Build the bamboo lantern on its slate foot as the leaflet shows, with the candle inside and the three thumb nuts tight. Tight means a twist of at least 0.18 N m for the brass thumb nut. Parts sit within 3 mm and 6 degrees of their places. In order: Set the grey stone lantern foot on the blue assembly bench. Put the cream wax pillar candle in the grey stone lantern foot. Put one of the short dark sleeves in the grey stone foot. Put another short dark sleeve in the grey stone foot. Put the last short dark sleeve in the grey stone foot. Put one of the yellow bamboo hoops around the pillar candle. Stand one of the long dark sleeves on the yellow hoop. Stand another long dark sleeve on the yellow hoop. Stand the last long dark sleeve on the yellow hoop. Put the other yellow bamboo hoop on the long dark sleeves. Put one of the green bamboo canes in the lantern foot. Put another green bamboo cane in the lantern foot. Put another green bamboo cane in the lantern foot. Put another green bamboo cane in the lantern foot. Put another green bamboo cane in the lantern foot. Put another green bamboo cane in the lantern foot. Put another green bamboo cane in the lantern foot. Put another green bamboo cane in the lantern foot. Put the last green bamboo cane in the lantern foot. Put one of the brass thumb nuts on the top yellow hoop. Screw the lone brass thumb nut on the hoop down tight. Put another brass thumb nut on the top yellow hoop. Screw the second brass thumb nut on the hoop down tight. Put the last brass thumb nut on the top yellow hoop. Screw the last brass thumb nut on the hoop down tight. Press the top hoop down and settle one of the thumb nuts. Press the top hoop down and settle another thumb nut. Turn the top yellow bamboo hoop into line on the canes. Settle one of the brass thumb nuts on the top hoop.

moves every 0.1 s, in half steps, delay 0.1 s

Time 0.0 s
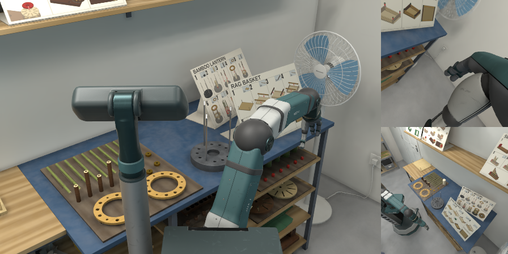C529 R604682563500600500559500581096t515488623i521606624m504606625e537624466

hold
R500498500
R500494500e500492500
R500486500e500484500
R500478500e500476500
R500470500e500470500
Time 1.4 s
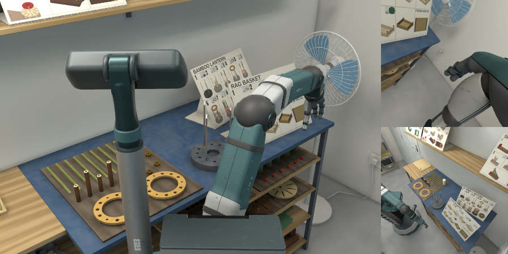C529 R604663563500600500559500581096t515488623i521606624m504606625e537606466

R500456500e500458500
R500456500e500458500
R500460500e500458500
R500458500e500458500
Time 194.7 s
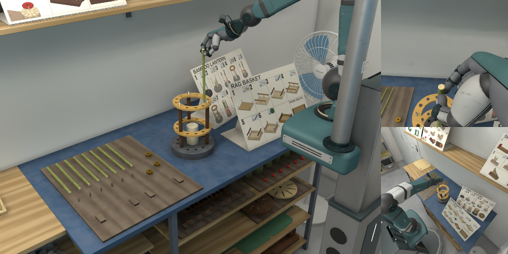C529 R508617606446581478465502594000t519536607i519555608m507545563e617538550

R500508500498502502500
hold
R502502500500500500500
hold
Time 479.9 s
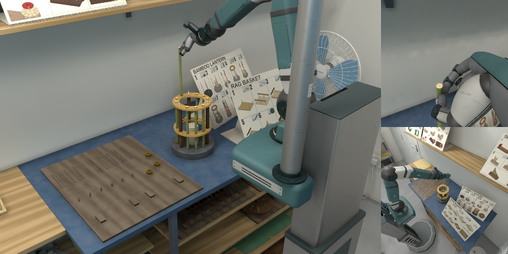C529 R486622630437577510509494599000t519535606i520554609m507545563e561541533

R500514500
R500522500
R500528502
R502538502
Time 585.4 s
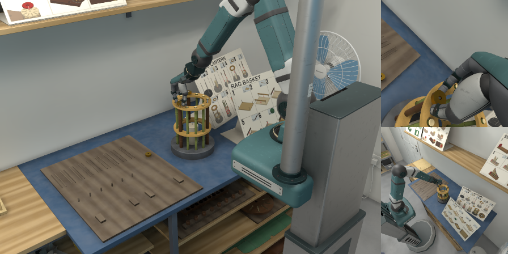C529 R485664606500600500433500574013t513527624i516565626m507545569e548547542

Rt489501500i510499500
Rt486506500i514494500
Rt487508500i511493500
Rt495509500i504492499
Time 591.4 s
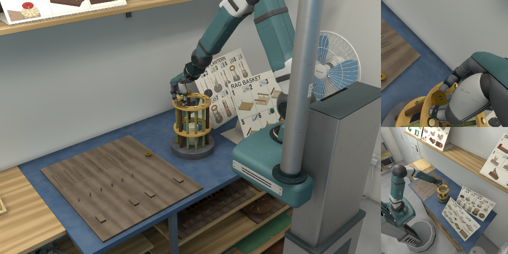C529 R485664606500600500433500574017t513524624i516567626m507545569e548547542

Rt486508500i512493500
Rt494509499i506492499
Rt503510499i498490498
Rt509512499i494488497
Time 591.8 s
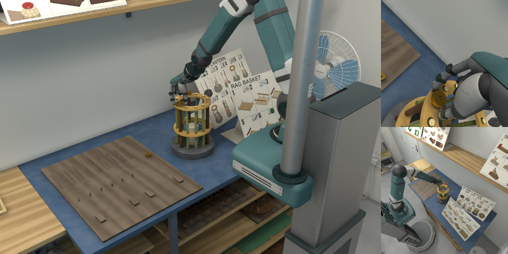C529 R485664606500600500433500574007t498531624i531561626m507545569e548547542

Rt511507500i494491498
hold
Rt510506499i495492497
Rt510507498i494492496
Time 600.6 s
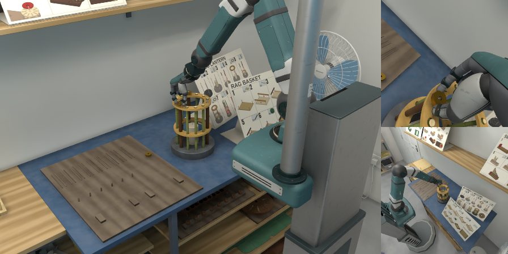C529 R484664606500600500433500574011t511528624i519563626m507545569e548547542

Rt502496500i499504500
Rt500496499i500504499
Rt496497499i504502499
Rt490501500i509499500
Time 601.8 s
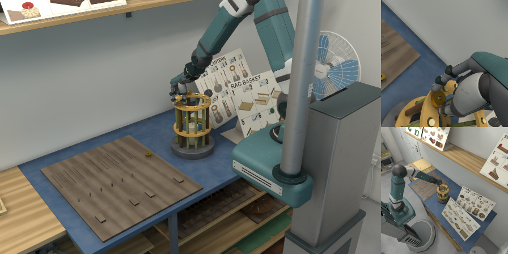C529 R485664606500600500433500574001t501535624i529557625m507545569e548547542

Rt510507499i494493497
Rt511507498i494493496
Rt511508498i493492497
Rt512509497i494491496
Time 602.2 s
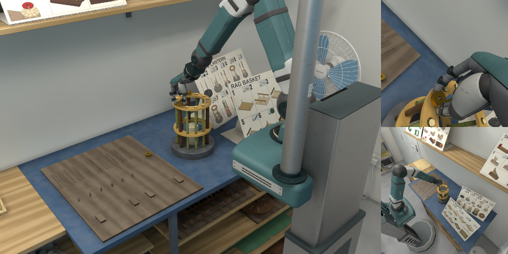C529 R485664606500600500433500574006t504532624i525560626m507545569e548547542

Rt511510497i495490497
Rt510511497i497490497
Rt504500500i497501500
Rt502497500i498503500
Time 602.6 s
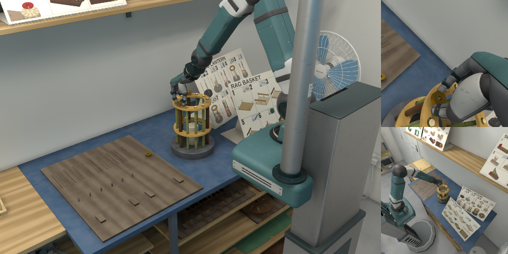C529 R485664606500600500433500574011t512528624i517563626m507545569e548547542

Rt501495499i499504499
Rt499497499i502503499
Rt493499500i507501500
Rt487504500i512497500
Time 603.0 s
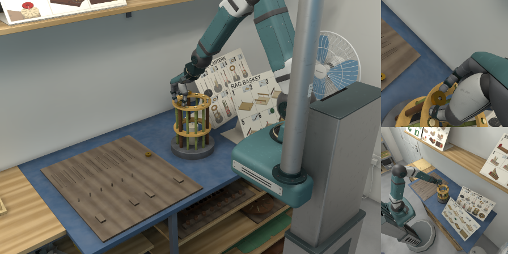C529 R485664606500600500433500574017t514524624i516567625m507545569e548547542

Rt486507500i513493500
Rt491508500i509492500
Rt499509500i501491499
Rt507511500i495489498
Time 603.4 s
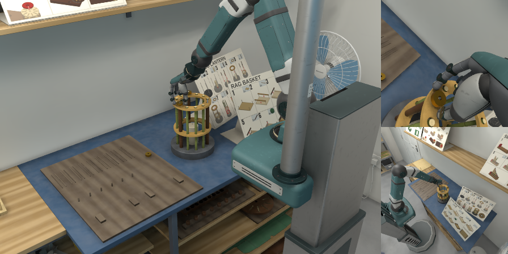C529 R485664606500600500433500574009t499529624i531561626m507545569e548547542

Rt510512499i493488497
Rt510507500i495492498
Rt510506499i495493497
Rt511506499i495493497
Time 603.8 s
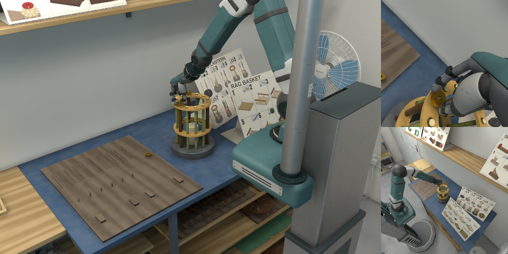C529 R485664606500600500433500574002t501535624i528557626m507545569e548547542

Rt511507498i494492496
Rt511508497i493492496
Rt511509497i493492496
Rt511510497i494491496
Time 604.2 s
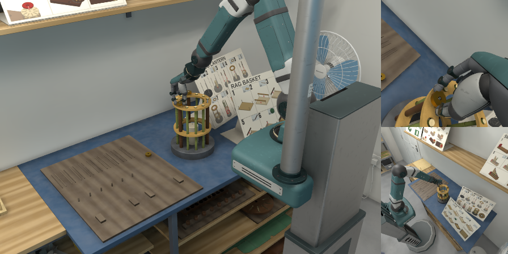C529 R485664606500600500433500574007t505531624i524560626m507545569e548547542

Rt510511497
Rt509512497i498489497
Rt503499500i498501500
Rt502496500i499504500
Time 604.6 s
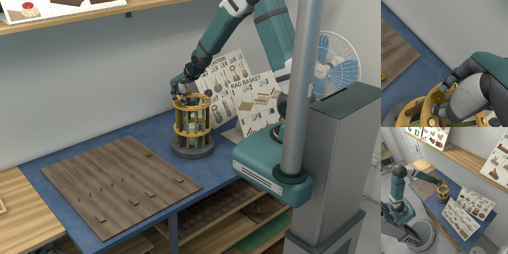C529 R485664606500600500433500574011t513528625i517563626m507545569e548547542

R500500500t499495500i500504500
Rt495497500i505502500
Rt489501500i510499500
Rt486506500i514494500
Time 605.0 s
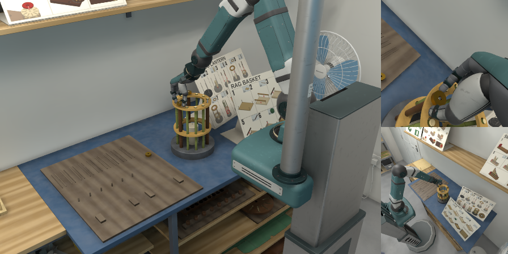C529 R485664606500600500433500574017t513524625i517567626m507545569e548547542

Rt488508499i512493499
Rt496509499i505492499
Rt504511499i497490498
Rt509512499i493488497
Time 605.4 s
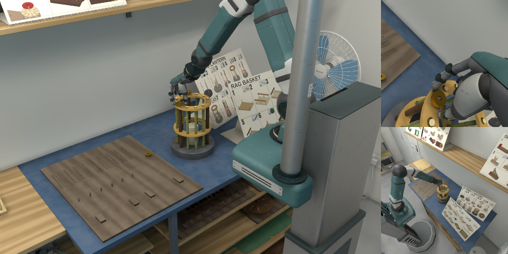C529 R485664606500600500433500574007t498531624i531560625m507545569e548547543

Rt510507500
Rt510506500i494492498
Rt510506499i494493497
Rt511507499i494493497
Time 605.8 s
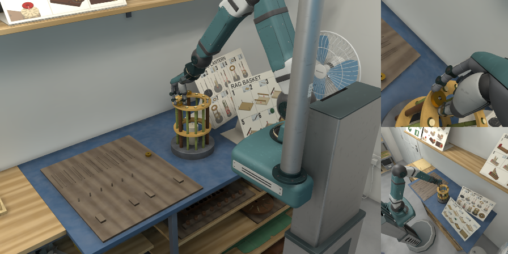C529 R485664606500600500433500574002t502534624i528557626m507545569e548547542

Rt511508498i494492496
Rt512508497i494492496
Rt511510496i494491496
Rt511511496i495490496
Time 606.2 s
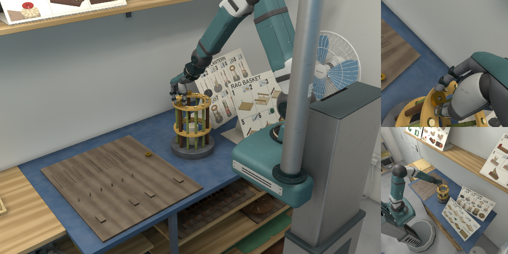C529 R485664606500600500433500574008t507530625i522561626m507545569e548547542

hold
Rt503499500i497501500
Rt501497500i498503500
Rt500495500i499505500
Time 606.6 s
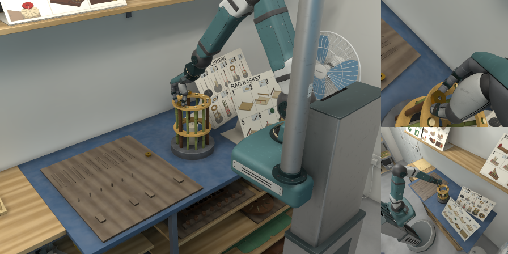C529 R485664606500600500433500574011t514528624i516563626m507545569e548547543

Rt498497500i503503500
Rt492500500i509500500
Rt487505500i513496500
Rt486508500i513493500
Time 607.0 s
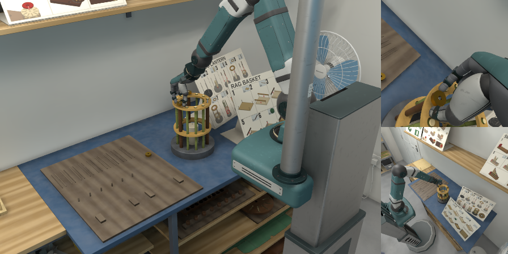C529 R485664606500600500433500574017t511524624i519567626m507545569e548547543

Rt492508500i507492500
Rt501510499i500491498
Rt508511499i494488497
Rt509511499i493488497
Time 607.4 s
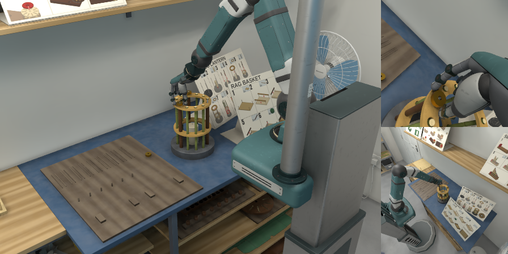C529 R485664606500600500433500574004t499533624i530559625m507545569e548547542

Rt510506500i494492498
Rt511506499
Rt512506499i495492497
Rt512507498i495492496
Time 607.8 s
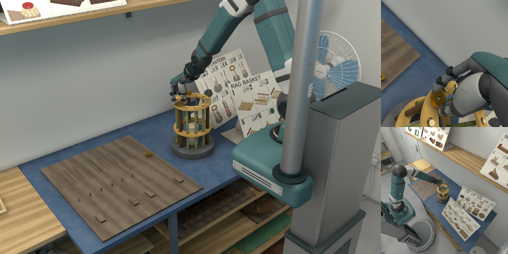C529 R484664606500600500433500574003t501533624i527558626m507545569e548547542

Rt512508498i494492496
Rt512509497i494491496
Rt511510497i494490496
Rt510511496i495489496
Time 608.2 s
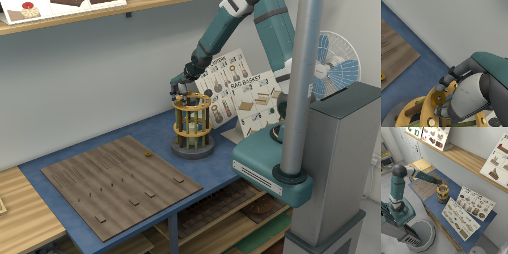C529 R485664606500600500433500574009t508530625i522562626m507545569e548547543

hold
Rt502498500i498502500
Rt500495500i500505500
Rt499496500i502505500
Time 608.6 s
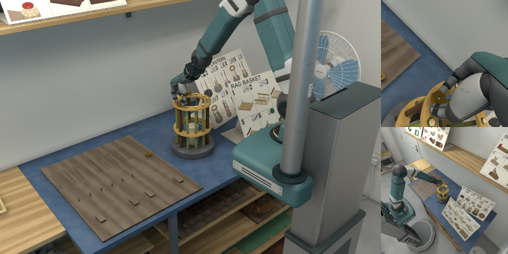C529 R485664606500600500433500574012t514528624i515563626m507545569e548547543

Rt494498500i506502500
Rt488503500i511498500
Rt486507500i514493500
Rt489508500i510492500
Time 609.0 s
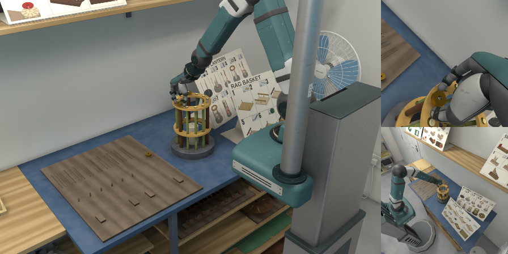C529 R485664606500600500433500574017t508524624i521567626m507545569e548547542

Rt498509500i503491499
Rt506511499i496489497
Rt510512498i493488496
Rt510507499i494492497
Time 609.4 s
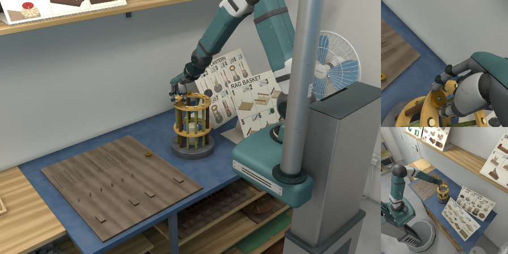C529 R485664606500600500433500574002t500534624i530557625m507545569e548547543

R500500500
Rt511506499i495492497
Ri494492497
Rt512508498i494492497
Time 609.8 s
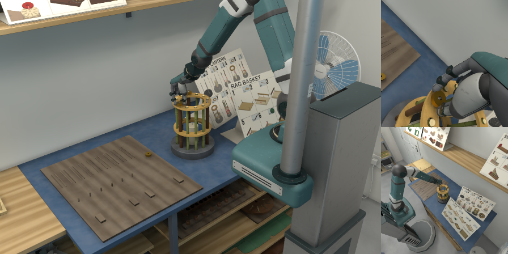C529 R485664606500600500433500574004t503533624i527558625m507545569e548547543

Rt512509497i494492496
Rt511510497i494491496
Rt511511496i495490496
hold
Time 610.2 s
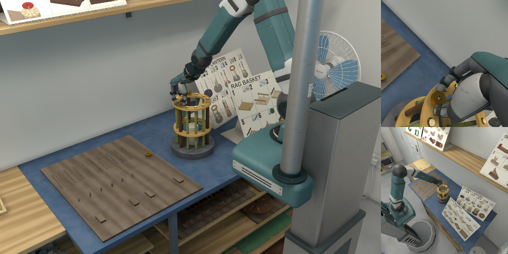C529 R485664606500600500433500574009t509529624i520562626m507545569e548547543

Rt503499500i498501500
Rt501496500i499504500
Rt500496500i499505500
Rt497497500i504503500
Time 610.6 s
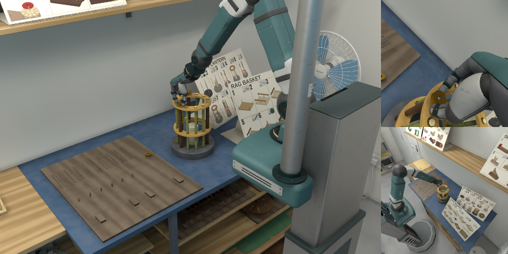C529 R485664606500600500433500574013t514527624i516565626m507545569e548547543

Rt490501500i509499500
Rt486505500i514495500
Rt486508500i512492500
Rt494509499i506492499
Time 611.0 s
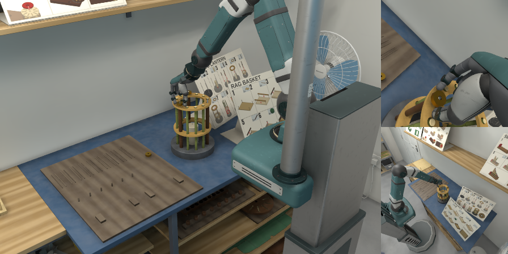C529 R485664606500600500433500574015t505526624i524566626m507545569e548547543

Rt503510499i498490498
Rt509512499i493488497
Rt511507500
Ri495492498
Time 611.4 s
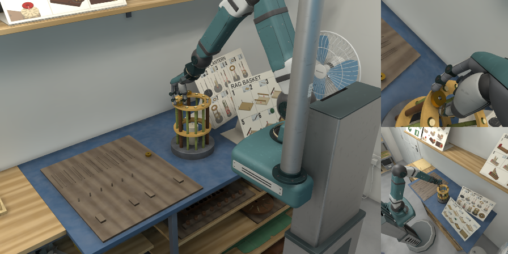C529 R485664606500600500433500574001t500535624i529557625m507545569e548547543

Rt511506499i495492497
Rt511507498i495492496
Rt512507498i494492496
Ri494492496
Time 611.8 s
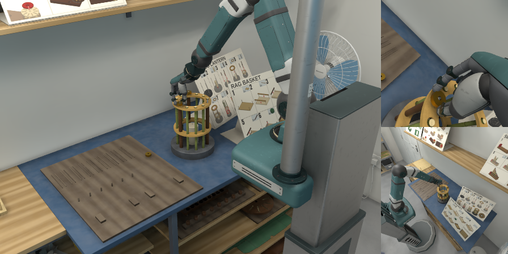C529 R485664606500600500433500574005t503532624i526559626m507545569e548547542

Rt512509497i493491496
Rt512510497i494490496
hold
Rt504500500i497500500
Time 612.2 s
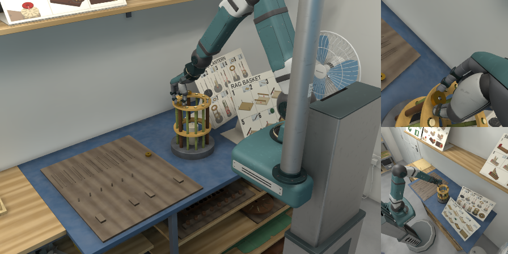C529 R485664606500600500433500574010t510529624i518563626m507545569e548547543

Rt502498500i499503500
Rt501495500i499505500
Rt499496500i502503500
Rt493499500i507501500
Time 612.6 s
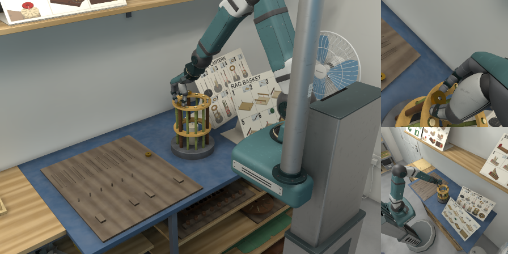C529 R485664606500600500433500574015t514526624i515566626m507545569e548547543

Rt487504500i512496500
Rt486508500i514493500
Rt491508499i509492499
Rt499509499i501491499
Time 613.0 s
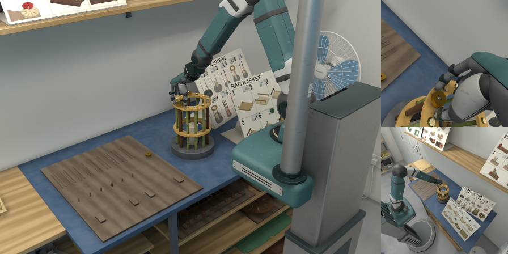C529 R485664606500600500433500574013t502527625i527564626m507545569e548547543

Rt507511499i495489498
Rt510512499i493488497
Rt510507500i494492498
Ri495492497
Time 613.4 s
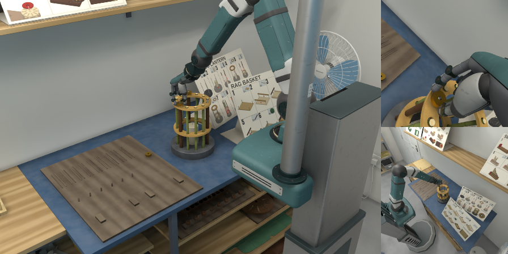C529 R485664606500600500433500574002t501534624i529557626m507545569e548547543

Rt510507499i494492497
Rt511507498i494492496
Rt512507497i494492496
Rt512508497i494491496
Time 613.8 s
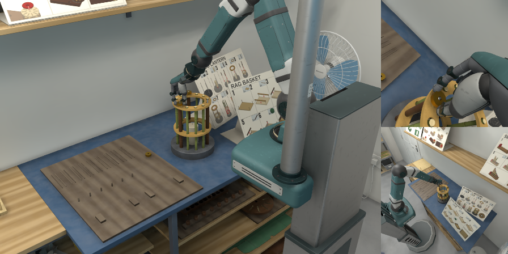C529 R485664606500600500433500574005t503532625i525560626m507545569e548547542

Rt512510497i494490496
Rt511511497i495490496
hold
Rt503499500i498501500
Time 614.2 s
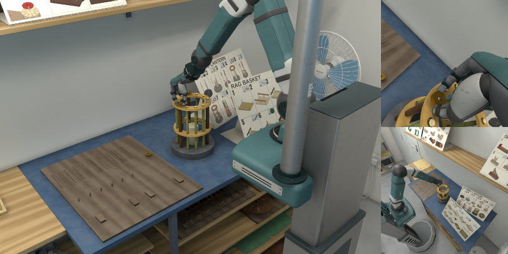C529 R485664606500600500433500574011t511528624i517563626m507545569e548547543

Rt501496500i500504500
Rt500495500i501504500
Rt496497500i505502500
Rt489501500i510499500
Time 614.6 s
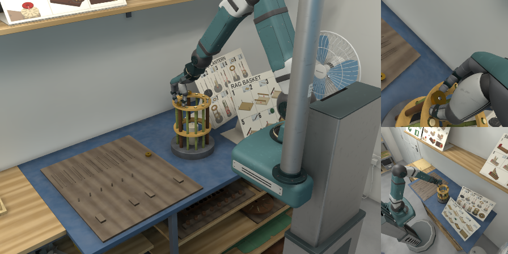C529 R485664606500600500433500574016t514525624i516566626m507545569e548547543

Rt485506500i513494500
Rt487508499i511493499
Rt496509499i505492499
Rt504511499i497490498
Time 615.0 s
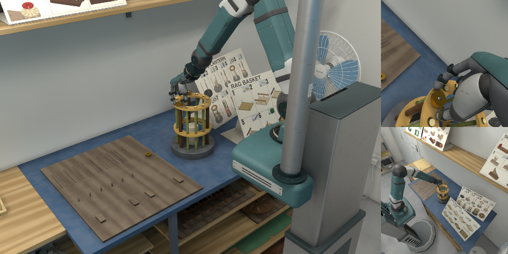C529 R485664606500600500433500574011t499528624i529563626m507545569e548547543

Rt509512499i493488497
Rt511507500i494491498
hold
Rt510506499i495492497
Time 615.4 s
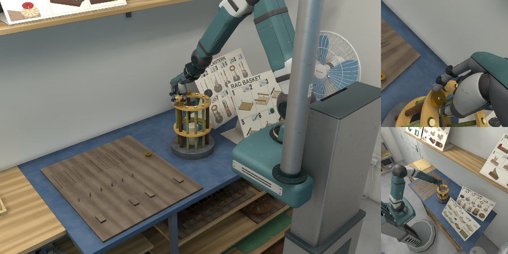C529 R485664606500600500433500574002t501534624i528558626m507545569e548547543

Rt510507498i494492496
Rt511507498i493492496
Rt512508497i494492496
Rt513509497i495491496
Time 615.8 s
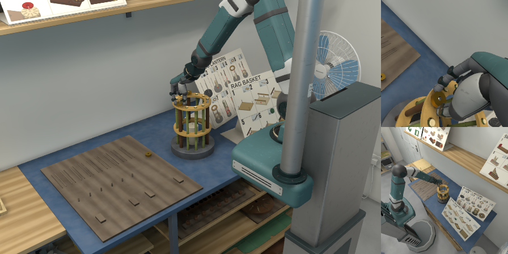C529 R484664606500600500433500574006t504531624i524560626m507545569e548547543

Ri496490496
Rt510511497i496489497
Rt504499500i496501500
Rt503497500i498503500
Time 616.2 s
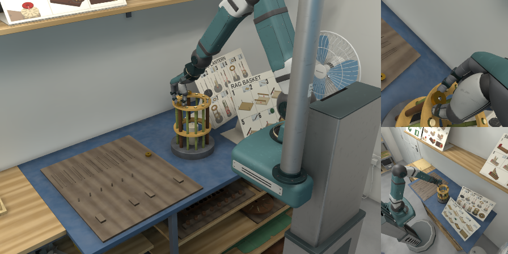C529 R484664606500600500433500574011t511528624i517563626m507545569e548547543

Rt502495500i500505500
Rt498497500i503503500
Rt492500500i509500500
Rt487505500i513496500
